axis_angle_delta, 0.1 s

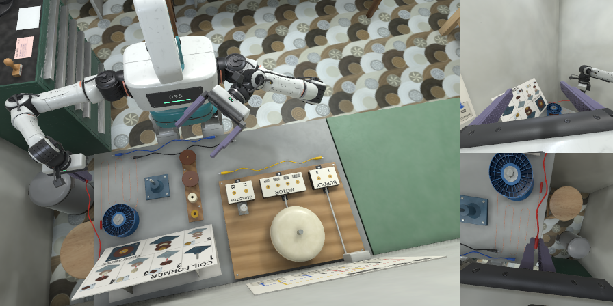R 347 -396 116, 2 1 -100, 0 -100 -1, 10. L 396 58 412, 62 -78 -9, -78 -63 8, 128. Base. Camera 738 90 1135, -36 7 -93, 18 98 1

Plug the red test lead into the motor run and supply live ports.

right position: 1.5 -0.1 4.0; rotation: -0.02 -1.00 -0.04 7.3; gripper: 0.0
left position: 0.0 0.0 0.0
